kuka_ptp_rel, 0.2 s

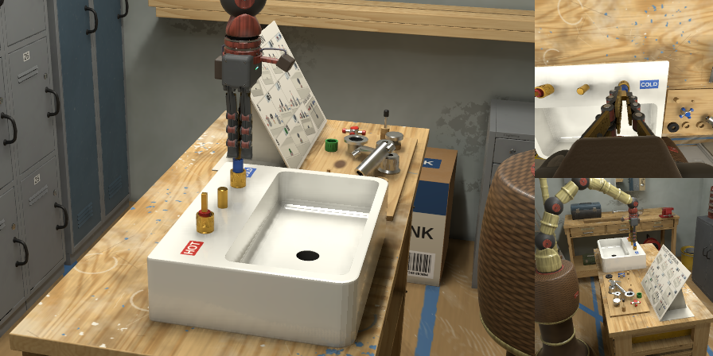R joints -43 24 20 78 0 58 19, 507 450 1053, 1 0 -100, 41 -91 0, 7. Torso joints 246. Base. Camera -470 1630 1606, 57 -73 -37, -79 -62 2

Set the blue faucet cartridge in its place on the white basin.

PTP_REL {A1 0.04, A2 0.25, A3 0.25, A4 0.04, A5 0.03, A6 -0.60, A7 -0.06}
GRIP(0.0)
